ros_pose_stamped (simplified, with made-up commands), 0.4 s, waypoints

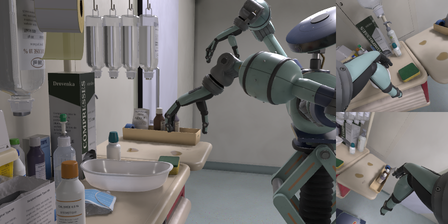R 384 -3 1321, 0 0 -100, 100 0 0, 96, tips 15 -12 123, 21 106 124, 4 106 125, -13 107 122. L 443 411 1130, 7 -12 -99, -99 -10 -6, 83, tips 15 2 125, 21 -96 125, 4 -96 125, -12 -97 122. Camera 253 1432 1346, 24 -96 -16, -97 -24 1
right_pose: {position: {x: 0.3843, y: -0.0034, z: 1.3206}, orientation: {x: 0.708, y: 0.707, z: -0.001, w: 0.001}}
right_gripper: {position: 0.0960}
right_thumb: {thumb_x: 0.0149, thumb_y: -0.0120, thumb_z: 0.1231}
right_index: {index_x: 0.0211, index_y: 0.1056, index_z: 0.1242}
right_middle: {middle_x: 0.0039, middle_y: 0.1063, middle_z: 0.1253}
right_ring: {ring_x: -0.0126, ring_y: 0.1067, ring_z: 0.1216}
left_pose: {position: {x: 0.4428, y: 0.4111, z: 1.1297}, orientation: {x: 0.739, y: -0.670, z: 0.066, w: 0.019}}
left_gripper: {position: 0.0829}
left_thumb: {thumb_x: 0.0151, thumb_y: 0.0020, thumb_z: 0.1245}
left_index: {index_x: 0.0210, index_y: -0.0957, index_z: 0.1250}
left_middle: {middle_x: 0.0041, middle_y: -0.0961, middle_z: 0.1253}
left_ring: {ring_x: -0.0125, ring_y: -0.0971, ring_z: 0.1216}

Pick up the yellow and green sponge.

right_pose: {position: {x: 0.3840, y: -0.0043, z: 1.3207}, orientation: {x: 0.707, y: 0.707, z: -0.001, w: 0.001}}
left_pose: {position: {x: 0.4895, y: 0.3687, z: 1.0707}, orientation: {x: 0.750, y: -0.654, z: 0.095, w: 0.023}}
left_gripper: {position: 0.0837}
left_thumb: {thumb_x: 0.0153, thumb_y: 0.0023, thumb_z: 0.1245}
left_index: {index_x: 0.0210, index_y: -0.0960, index_z: 0.1249}
left_middle: {middle_x: 0.0041, middle_y: -0.0967, middle_z: 0.1252}
left_ring: {ring_x: -0.0125, ring_y: -0.0970, ring_z: 0.1216}
